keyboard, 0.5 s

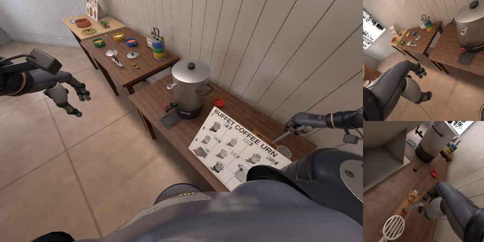R 526 517 288, 0 100 0, -76 0 65, 1, tips 15 35 124, 16 57 125, 7 44 67, -10 40 59, -21 40 54. L -296 266 240, 0 100 0, 17 0 -99, 47, tips 15 -16 125, 24 -78 126, 6 -78 126, -10 -40 66, -21 -39 59. Base. Camera 1429, 0 83 56, 100 0 0

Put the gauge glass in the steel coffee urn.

R> a5 r38 w1 x1 middle 0 0 -3 ring 0 1 -1 little 0 2 -3
